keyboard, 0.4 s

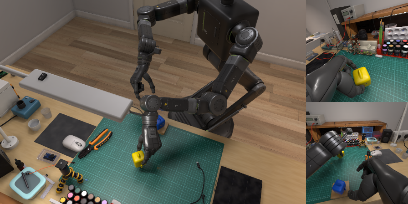R -19 760 736, 37 81 -44, -77 0 -64, 42, tips 15 8 124, 15 85 125, 6 44 74, -10 40 66, -22 40 59. L -34 848 469, -31 92 -24, -38 12 92, 28, tips 15 -17 124, 16 -75 125, 6 -44 63, -10 -41 57, -22 -41 52. Camera 929, 1 74 67, 100 -2 0

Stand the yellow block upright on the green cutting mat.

R> x1 L> d73 r8 w43 e9 x15 middle 0 -1 -1 ring 0 -2 -1
